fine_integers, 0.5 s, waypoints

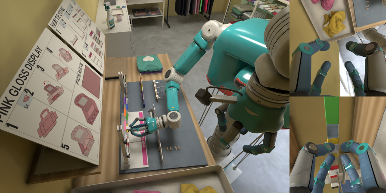R 560 -236 152, 87 -46 -19, 22 69 -69, 19, tips 0 -16 123, 16 0 123, 0 17 123, -17 0 124. L 503 142 552, 0 0 -100, 0 -100 0, 42, tips 0 28 123, 28 0 123, 0 -28 123, -28 0 123. Base. Camera 750 185 861, -37 -58 -72, -82 57 -3
56024,-23555,15247,-2720,18344,-9123,1899,0,-1585,12286,1591,0,12264,0,1654,12345,-1669,0,12367,50255,14153,55157,31413,-4,-30,4211,0,2781,12343,2771,0,12325,0,-2769,12326,-2770,0,12325,0,0,0

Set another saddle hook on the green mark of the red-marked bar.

50000,-21043,16286,-2726,18278,-9004,1948,0,-1598,12285,1612,0,12263,0,1720,12349,-1689,0,12366,50196,14150,55181,31412,-4,-15,4198,0,2779,12347,2929,0,12365,0,-2927,12365,-2929,0,12365,-90,-4,1
